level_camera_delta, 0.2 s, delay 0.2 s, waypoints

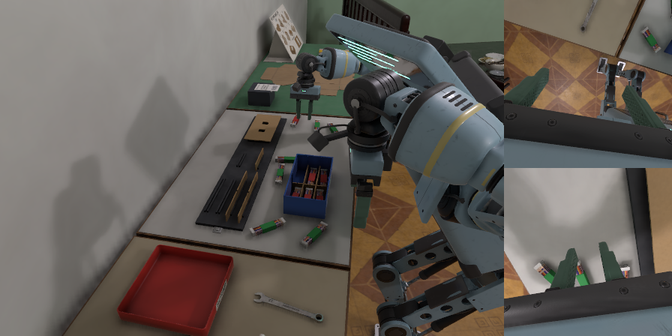R 179 680 1380, -4 99 -16, -95 2 31, 33. L 179 451 557, 0 100 0, 17 0 98, 110. Base. Camera 781, -2 55 83, 100 4 0

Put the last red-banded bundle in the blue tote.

R497508605497502502499 L500500500 B500500500
